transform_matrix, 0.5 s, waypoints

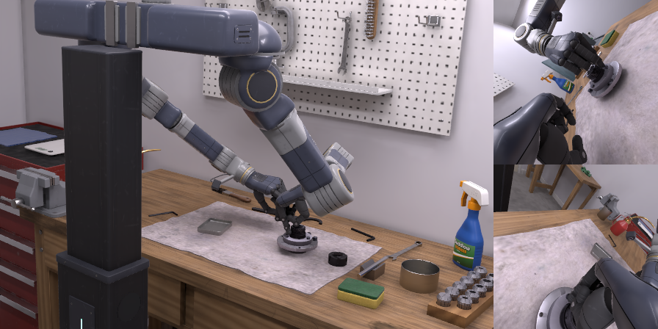R 455 -87 63, 0 0 -100, -38 92 0, 0, tips 21 44 80, 18 45 124, 6 43 74, -10 40 66, -22 39 60. L 571 20 56, 30 -42 -86, 9 91 -41, 8, tips 17 -31 106, 18 -64 107, 7 -44 74, -10 -40 66, -21 -39 59. Base. Camera -932 -956 677, 78 57 -26, 60 -80 4
right matrix: -0.924 -0.382 0.004 0.455 -0.382 0.924 -0.003 -0.087 -0.002 -0.004 -1.000 0.063; gripper: 0.000; thumb: 0.021 0.044 0.080; index: 0.018 0.045 0.124; middle: 0.006 0.043 0.074; ring: -0.010 0.040 0.066; little: -0.022 0.039 0.060
left matrix: -0.948 0.090 0.304 0.571 -0.047 0.909 -0.415 0.020 -0.314 -0.408 -0.857 0.056; gripper: 0.008; thumb: 0.017 -0.031 0.106; index: 0.018 -0.064 0.107; middle: 0.007 -0.044 0.074; ring: -0.010 -0.040 0.066; little: -0.021 -0.039 0.059
base: 0.000 0.000 0.000

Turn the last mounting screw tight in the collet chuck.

right matrix: -0.713 0.702 -0.007 0.450 0.702 0.713 -0.003 -0.090 0.003 -0.007 -1.000 0.055; index: 0.016 0.054 0.126; middle: 0.006 0.043 0.075
left matrix: -0.948 0.090 0.304 0.571 -0.047 0.909 -0.414 0.020 -0.314 -0.407 -0.858 0.057
